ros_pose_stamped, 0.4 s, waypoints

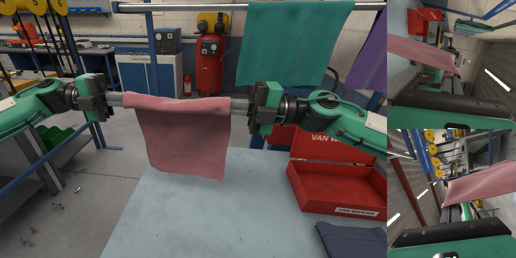R 522 7 427, -1 100 1, -2 1 -100, 2. L 526 216 427, 0 -100 0, 2 0 100, 2. Base. Head 8 32. Camera 144 14 600, 84 12 -53, 14 -99 0
right_pose: {position: {x: 0.5219, y: 0.0066, z: 0.4272}, orientation: {x: -0.704, y: 0.006, z: 0.010, w: 0.710}}
right_gripper: {position: 0.0019}
left_pose: {position: {x: 0.5256, y: 0.2163, z: 0.4274}, orientation: {x: 0.706, y: 0.008, z: -0.006, w: 0.708}}
left_gripper: {position: 0.0019}
base: {forward: 0.0000, left: 0.0000, turn_left: 0.000}
head: {pan: 0.139, tilt: 0.559}

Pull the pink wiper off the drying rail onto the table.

right_pose: {position: {x: 0.4009, y: -0.0749, z: 0.3674}, orientation: {x: -0.703, y: 0.042, z: 0.046, w: 0.708}}
right_gripper: {position: 0.0001}
left_pose: {position: {x: 0.4043, y: 0.1358, z: 0.3673}, orientation: {x: 0.705, y: 0.044, z: -0.041, w: 0.707}}
left_gripper: {position: 0.0004}
